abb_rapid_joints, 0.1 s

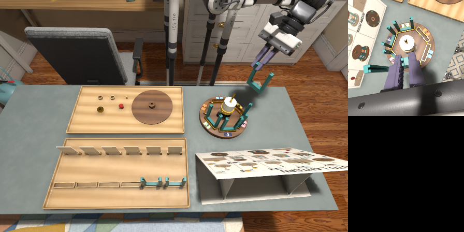R joints -93 87 65 132 64 83 21, 577 70 1095, 22 -44 -87, -89 -45 0, 10. Torso joints 678. Base. Camera 984 -285 1509, -50 9 -86, 14 99 2
MoveAbsJ [-93.0,87.0,65.0,131.8,64.0,83.0,21.2], vmax, fine, tool0;
g_MoveTo 10.3;
Set_torso [678.5];
Set_base [0.0,0.0,0.0];

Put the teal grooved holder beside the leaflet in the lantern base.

MoveAbsJ [-101.0,76.8,70.1,136.3,66.4,81.8,28.2], vmax, fine, tool0;
g_MoveTo 0.0;
Set_base [0.2,0.0,0.0];
